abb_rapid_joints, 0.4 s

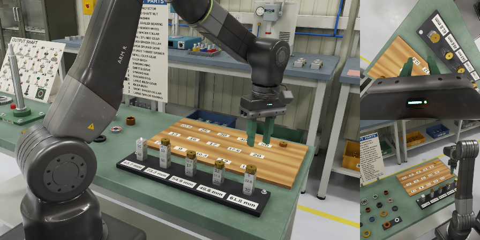R joints 24 35 85 0 61 105, 484 -261 125, -1 0 -100, -78 63 0, 38. Torso joints 381. Base. Camera -263 -440 468, 81 45 -37, 50 -87 2
MoveAbsJ [24.0,34.9,84.6,-0.2,60.7,105.0], vmax, fine, tool0;
g_MoveTo 38.5;
Set_torso [380.7];
Set_base [0.0,0.0,0.0];

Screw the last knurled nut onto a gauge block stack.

MoveAbsJ [21.1,45.2,69.8,0.2,65.0,68.2], vmax, fine, tool0;
Set_base [0.0,0.1,0.0];
